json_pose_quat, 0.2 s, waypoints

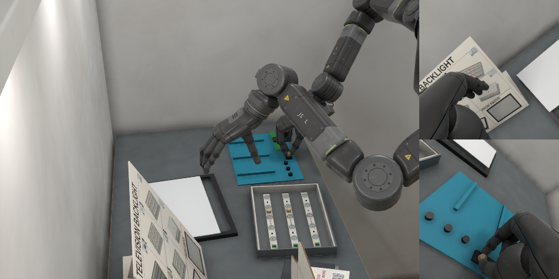R 340 -376 827, 7 0 -100, 100 1 7, 0, tips 14 35 124, 17 55 126, 6 44 66, -10 41 59, -21 40 53. L 553 63 1053, 0 0 -100, -100 0 0, 96, tips 15 12 123, 21 -106 124, 4 -106 125, -13 -107 122, -28 -104 102. Base. Camera 685 1439 1827, -5 -89 -46, -99 9 -5
{"right": {"position": [0.340, -0.376, 0.827], "rotation": [0.024, 0.704, 0.709, 0.023], "gripper": 0.000, "thumb": [0.014, 0.035, 0.124], "index": [0.017, 0.055, 0.126], "middle": [0.006, 0.044, 0.066], "ring": [-0.010, 0.041, 0.059], "little": [-0.021, 0.040, 0.053]}, "left": {"position": [0.553, 0.063, 1.053], "rotation": [0.000, 0.707, -0.707, -0.001], "gripper": 0.096, "thumb": [0.015, 0.012, 0.123], "index": [0.021, -0.106, 0.124], "middle": [0.004, -0.106, 0.125], "ring": [-0.013, -0.107, 0.122], "little": [-0.028, -0.104, 0.102]}, "base": [0.000, 0.000, 0.000]}

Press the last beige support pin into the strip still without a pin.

{"right": {"position": [0.340, -0.377, 0.829], "rotation": [0.027, 0.704, 0.709, 0.020], "thumb": [0.017, 0.042, 0.122], "index": [0.017, 0.049, 0.123], "middle": [0.006, 0.045, 0.064], "ring": [-0.011, 0.042, 0.057], "little": [-0.021, 0.041, 0.052]}, "left": {"position": [0.553, 0.064, 1.053]}}
